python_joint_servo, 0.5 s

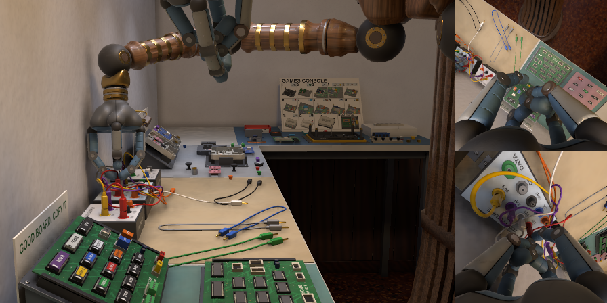R joints 31 92 -100 82 106 -69 -51, 767 -67 99, -3 28 -96, -13 95 28, 0, tips 0 20 149, 10 5 173, 0 -24 106, -11 5 173. L joints 74 108 -79 104 132 -97 22, 539 365 367, -23 -29 -93, -95 25 15, 0, tips 0 -20 148, 20 0 179, 0 24 107, -20 0 179. Torso joints 301. Base. Camera 581 1175 383, -6 -98 -18, -100 6 0
right.servo_j([0.541, 1.607, -1.746, 1.433, 1.849, -1.206, -0.884])
right.gripper.move(0.000)
right.move_thumb(0.000, 0.020, 0.149)
right.move_index(0.010, 0.005, 0.173)
right.move_middle(0.000, -0.024, 0.106)
right.move_ring(-0.011, 0.005, 0.173)
left.servo_j([1.289, 1.888, -1.380, 1.815, 2.305, -1.694, 0.383])
left.gripper.move(0.000)
left.move_thumb(0.000, -0.020, 0.148)
left.move_index(0.020, 0.000, 0.179)
left.move_middle(0.000, 0.024, 0.107)
left.move_ring(-0.020, 0.000, 0.179)
torso.move(0.301)
base.move(0.000, 0.000, 0.000)

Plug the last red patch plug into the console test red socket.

right.servo_j([0.525, 1.584, -1.766, 1.409, 1.838, -1.200, -0.893])
right.move_thumb(0.000, 0.026, 0.143)
right.move_index(-0.009, 0.000, 0.162)
right.move_middle(0.000, -0.026, 0.113)
right.move_ring(0.008, 0.000, 0.161)
left.servo_j([1.278, 1.889, -1.384, 1.798, 2.306, -1.701, 0.380])
left.move_thumb(0.000, -0.026, 0.143)
left.move_middle(0.000, 0.026, 0.113)
left.move_ring(-0.020, 0.000, 0.178)
torso.move(0.298)
